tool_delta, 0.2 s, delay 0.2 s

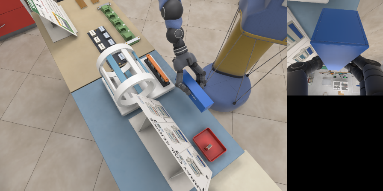R 229 715 392, 38 66 -64, 86 0 51, 44, tips 0 -34 176, 15 33 178, -15 32 178. Base. Camera 844, -1 90 44, 100 1 0

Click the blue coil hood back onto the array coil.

R508498474500501500485t500528490i500476493m500477493 B500500500
